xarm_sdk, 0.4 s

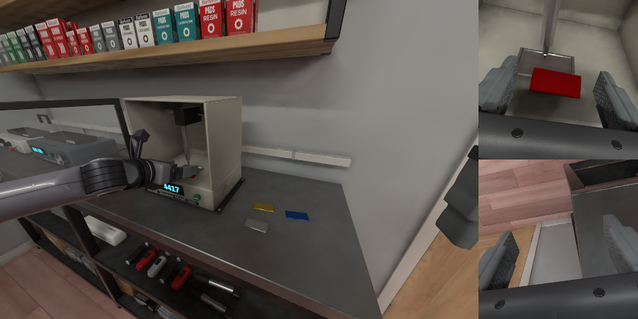R 320 -158 227, 0 0 -100, 0 100 0, 94. L 488 376 117, 94 -1 -34, 0 -100 1, 84. Camera 144 36 342, 84 35 -40, 39 -92 0
right.set_servo_cartesian([320.3, -157.9, 227.5, 180.0, 0.0, -179.9])
right.set_gripper_position(850)
left.set_servo_cartesian([488.3, 375.8, 116.9, 178.9, -70.3, 0.8])
left.set_gripper_position(760)

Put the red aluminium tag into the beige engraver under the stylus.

right.set_servo_cartesian([320.4, -157.9, 227.4, 180.0, 0.0, -179.9])
left.set_servo_cartesian([497.0, 374.8, 100.0, 180.6, -75.4, -1.6])
